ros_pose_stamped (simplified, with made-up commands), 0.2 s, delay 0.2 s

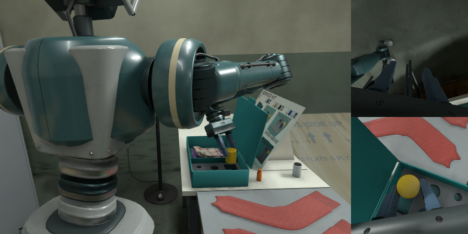R 406 -287 938, -35 -46 -82, -79 61 -1, 39. L 331 270 1020, 0 -1 -100, 96 -27 0, 51. Base. Camera -405 -339 1309, 91 30 -28, 30 -95 -3
right_pose: {position: {x: 0.4060, y: -0.2871, z: 0.9380}, orientation: {x: 0.419, y: -0.857, z: 0.135, w: 0.268}}
right_gripper: {position: 0.0385}
left_pose: {position: {x: 0.3307, y: 0.2695, z: 1.0202}, orientation: {x: 0.796, y: 0.605, z: -0.002, w: 0.003}}
left_gripper: {position: 0.0505}
base: {forward: 0.0000, left: 0.0000, turn_left: 0.000}

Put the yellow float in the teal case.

right_pose: {position: {x: 0.3940, y: -0.3073, z: 0.9049}, orientation: {x: 0.418, y: -0.857, z: 0.135, w: 0.270}}
right_gripper: {position: 0.0326}
left_pose: {position: {x: 0.3309, y: 0.2697, z: 1.0201}, orientation: {x: 0.796, y: 0.605, z: -0.002, w: 0.003}}
base: {forward: 0.0001, left: 0.0001, turn_left: 0.000}
